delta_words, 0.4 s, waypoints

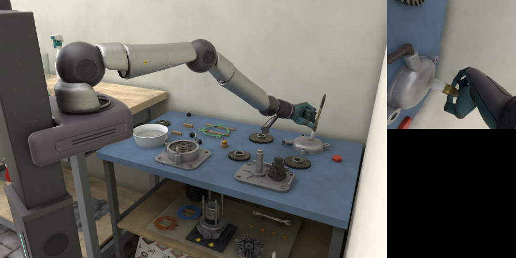R 474 482 1182, 86 41 -30, 32 0 95, 11, tips 17 28 107, 18 64 108, 6 45 63, -10 43 56, -22 42 51. Base. Camera 572, -1 38 92, 100 1 0

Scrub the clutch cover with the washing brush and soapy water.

R left 11 near 28 tipaway 0 close 11t501508496i502490496m500500500r500500500l500500501
